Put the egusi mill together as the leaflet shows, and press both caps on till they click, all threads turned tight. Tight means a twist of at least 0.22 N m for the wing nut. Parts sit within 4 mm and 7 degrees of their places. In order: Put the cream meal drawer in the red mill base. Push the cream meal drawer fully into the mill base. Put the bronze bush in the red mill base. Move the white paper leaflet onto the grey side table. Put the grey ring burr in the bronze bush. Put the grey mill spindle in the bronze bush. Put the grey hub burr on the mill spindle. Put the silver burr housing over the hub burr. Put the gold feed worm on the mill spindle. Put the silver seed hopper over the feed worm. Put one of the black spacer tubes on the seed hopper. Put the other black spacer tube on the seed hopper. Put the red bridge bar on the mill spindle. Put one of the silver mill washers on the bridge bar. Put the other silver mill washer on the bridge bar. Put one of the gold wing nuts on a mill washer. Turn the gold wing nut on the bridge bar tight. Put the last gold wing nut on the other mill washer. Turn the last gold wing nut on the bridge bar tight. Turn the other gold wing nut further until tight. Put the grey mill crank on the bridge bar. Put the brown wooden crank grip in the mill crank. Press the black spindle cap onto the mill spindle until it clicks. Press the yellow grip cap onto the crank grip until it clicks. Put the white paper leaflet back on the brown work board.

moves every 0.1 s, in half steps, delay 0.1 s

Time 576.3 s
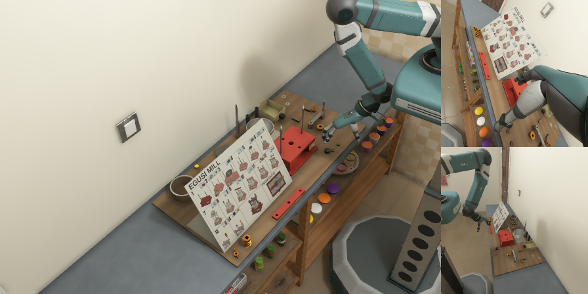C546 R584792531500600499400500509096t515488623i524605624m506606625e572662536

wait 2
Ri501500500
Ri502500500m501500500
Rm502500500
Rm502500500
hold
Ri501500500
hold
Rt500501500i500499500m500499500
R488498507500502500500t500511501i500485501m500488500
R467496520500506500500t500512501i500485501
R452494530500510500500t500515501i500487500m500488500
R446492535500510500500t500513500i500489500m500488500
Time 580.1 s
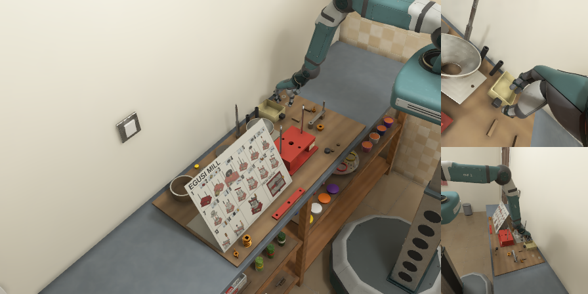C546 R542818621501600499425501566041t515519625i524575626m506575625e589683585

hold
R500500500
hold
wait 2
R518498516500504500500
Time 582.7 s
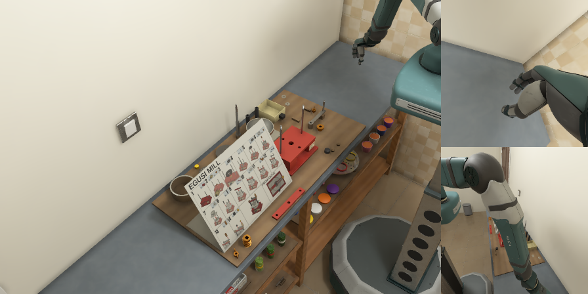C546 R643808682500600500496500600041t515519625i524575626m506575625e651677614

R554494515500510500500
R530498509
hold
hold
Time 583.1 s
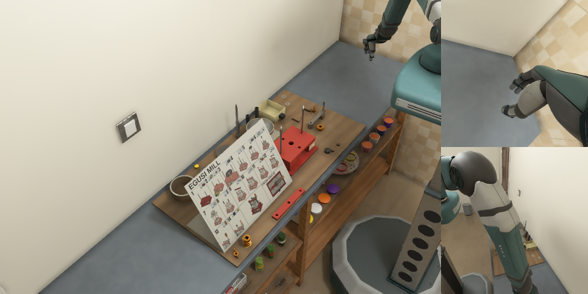C546 R652807685500600500502500600041t515519625i524575626m506575625e655677614

hold
B496500500
B484500500
B472500500
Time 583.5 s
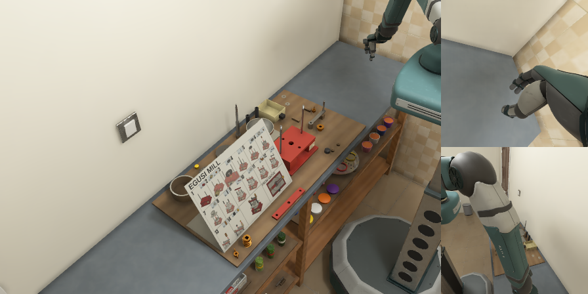C546 R653808684500600500502500600041t515519625i524575626m506575625e657677613

B467500500
B475500500
B489500501
B499500506
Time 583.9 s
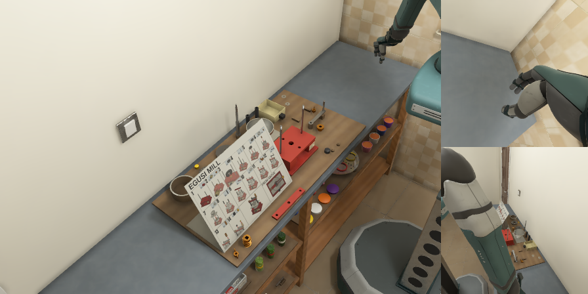C546 R663807676500600501502499600041t515519625i524575626m506575625e664677606

B502500515
B501500526
R503496495 B500500535
B500500543
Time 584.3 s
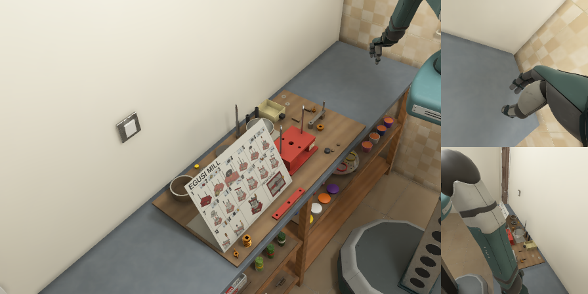C546 R653807676500600500497500600041t515519625i524575626m506575625e658677606

B500500551
R497500502 B500500559
B500500565
R501498497 B500500570
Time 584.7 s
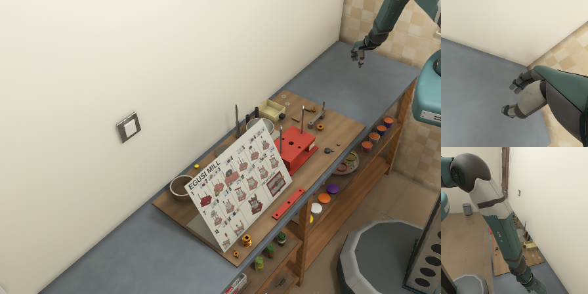C546 R627807671500600500481500598041t515519625i524575626m506575625e642677602

R499500498 B500500575
B500500579
B500500582
B500500583
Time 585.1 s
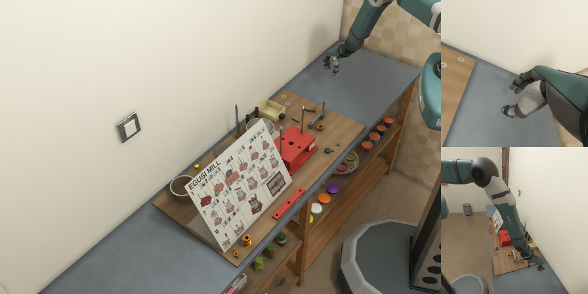C546 R593807656500600500460500591041t515519625i524575626m506575625e623677592

B500500584
B500500584
B500500583
B500500580
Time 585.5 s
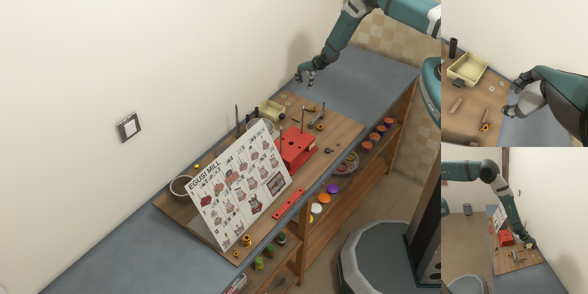C546 R556807628500600500436500577041t515519625i524575626m506575625e605677577

B500500575
B500500571
B500500566
B500500559
